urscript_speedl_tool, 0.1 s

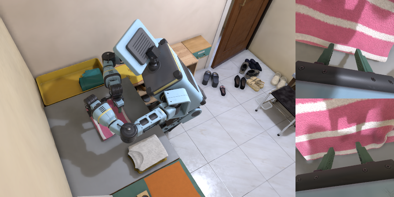R -163 1348 916, -3 100 -1, -56 -1 83, 56. L -296 1346 825, 3 100 2, 56 0 -83, 55. Base. Camera 1754, 3 80 60, 100 -4 0

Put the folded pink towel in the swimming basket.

speedl(in_tool([-0.016, -0.004, 0.055, -0.01, 0.00, 0.14]), a=5) # right
rq_move(125) # right
speedl(in_tool([-0.001, -0.006, 0.053, 0.01, 0.00, 0.06]), a=5) # left
rq_move(127) # left
set_base([0.000, 0.000, 0.00])
